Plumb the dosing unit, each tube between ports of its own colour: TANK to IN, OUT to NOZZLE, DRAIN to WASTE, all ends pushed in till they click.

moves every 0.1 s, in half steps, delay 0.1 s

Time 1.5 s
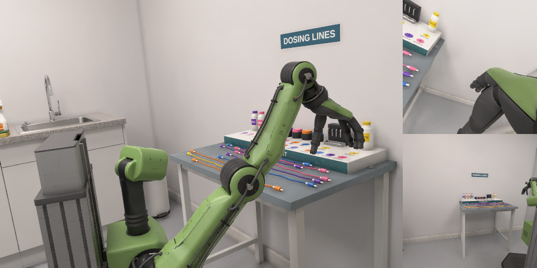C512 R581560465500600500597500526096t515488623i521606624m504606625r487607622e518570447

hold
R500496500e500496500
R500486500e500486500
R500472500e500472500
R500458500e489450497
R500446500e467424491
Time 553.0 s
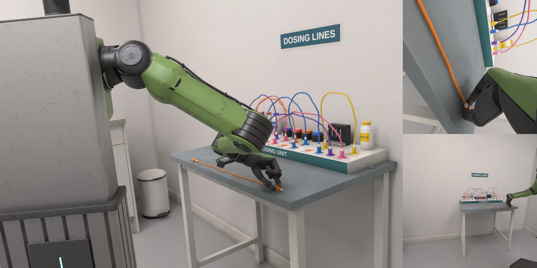C512 R551602514538573443584498554001t515535624i516558626m507544567r490542558e527544458

R501452507500500490500t502513496i503485495m500500497r500501498
R506430539512496486500t501508498i502490497m500500497r500501498
R512420570524494486500t501507498i501492497m500501498r500501499
R515416588531494488500
R513412590534494488500
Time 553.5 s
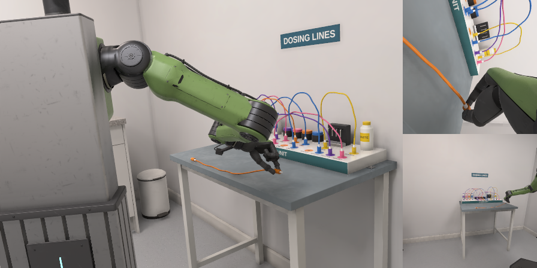C512 R554586526547575455581482555002t515534624i516558626m507545563r490543556e533537465

R509410585535494490500i501492498
R505408583537494491500
R502408583536494494500t501509497i501491497
R501406581537494496500t501508498
R503404580539494497500
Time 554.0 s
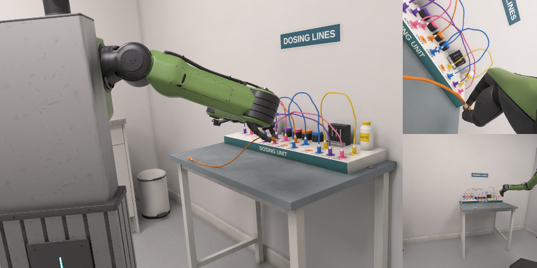C512 R555563549554582482577460550002t515534624i516558626m507545563r490543556e536530475

R501406578539492497500
R502404576540490499500t502511496i502490497
R502404573540488499500t502510497i501492498
R502406570538488500500t502511496i502490497
R503412562537490501500t502512496i502488496
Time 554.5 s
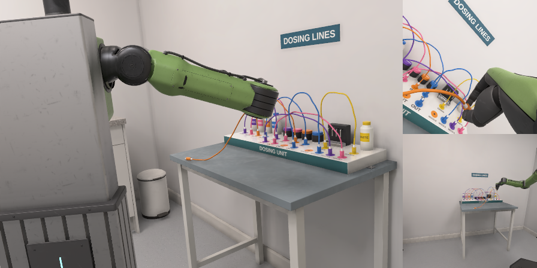C512 R556538569555582516573444539002t515534624i516559626m507545563r490543556e537526483

R503426549530492502500t502514496i502486495
R504446533521494501500t502515495i502484494
R501470517513496500500t502510497i501489496m500500499
Rt502507498i501492498
hold
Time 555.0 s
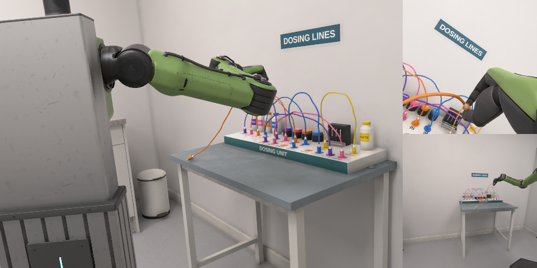C512 R557526578553579532572439533002t515534624i516558626m507545563r490543556e537525486

Rm500500501
hold
hold
R500498500
hold
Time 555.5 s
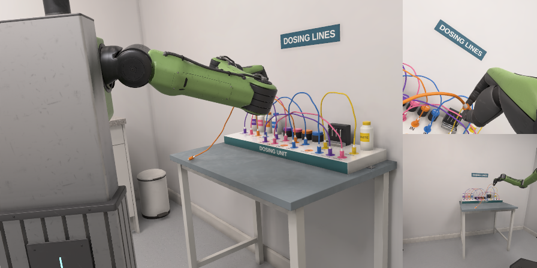C512 R557526578553579532572439533003t515534624i516558626m507545563r490543556e537525486

hold
hold
hold
B503500501
B514500506
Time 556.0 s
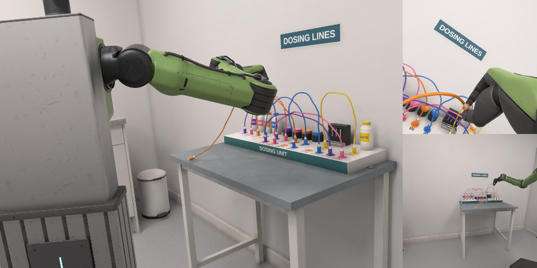C512 R557526578553579532572439533003t515534624i516558626m507545563r490543556e537525487

B530500513
B545501520
B555501525
B558501526
B556501524
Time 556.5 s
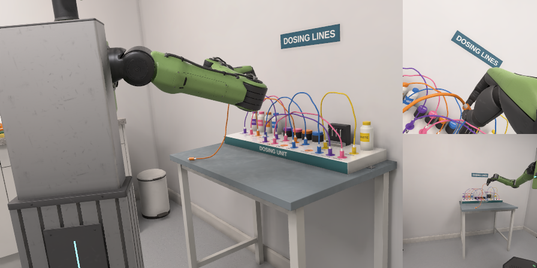C512 R547527610551579535570439538003t515534624i516558626m507545563r490543556e533525517

B548501521
B535501516
B518500508
hold
hold
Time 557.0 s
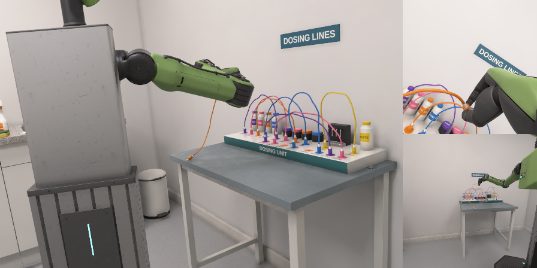C512 R538527632549579537568439541003t515534624i516558626m507545563r490543556e529525538

hold
hold
hold
hold
hold
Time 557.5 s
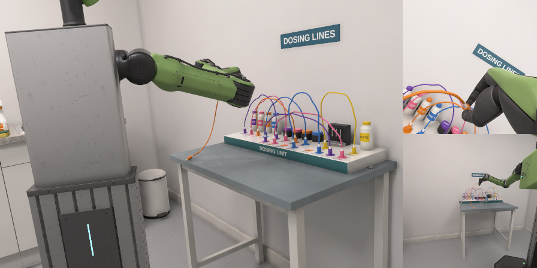C512 R538526631549579537568439541003t515534624i516558626m507545563r490543556e529525537

hold
hold
hold
B500500493
B500500477
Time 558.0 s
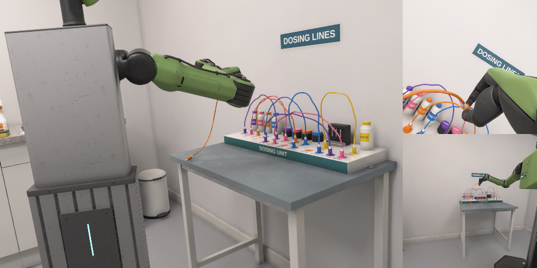C512 R539526630549579537568439540003t515534624i516558626m507545563r490543556e529525537

B500500458
R502500496 B500500445
B500500442
R502498499500500500500 B500500448
R498498501 B500500463
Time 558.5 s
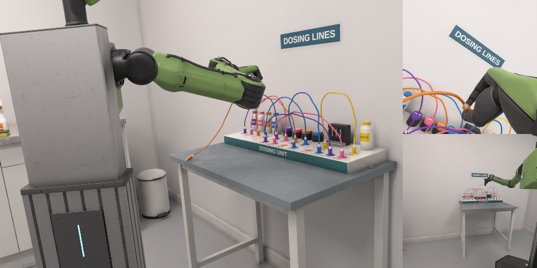C512 R562526606555579528574439528003t515534624i516558626m507545563r490543556e536524516

B500500483
R497500503
hold
hold
hold
